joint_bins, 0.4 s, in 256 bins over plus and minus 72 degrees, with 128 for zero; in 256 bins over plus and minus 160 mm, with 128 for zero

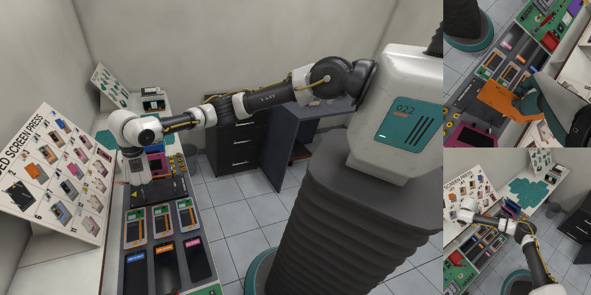R joints 13 59 86 61 -100 -59, 348 -587 195, -32 -46 -83, 47 68 -56, 0, tips 14 41 123, 21 54 125, 6 54 125, -10 43 56, -22 42 51. Torso joints 445. Base. Camera 606 -96 702, -65 -47 -60, -60 80 3

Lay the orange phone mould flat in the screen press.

134 106 116 74 118 114 0 128 128 128 128 128 128 128 128 128 128 128 128 128 128 128 128 128 128 128
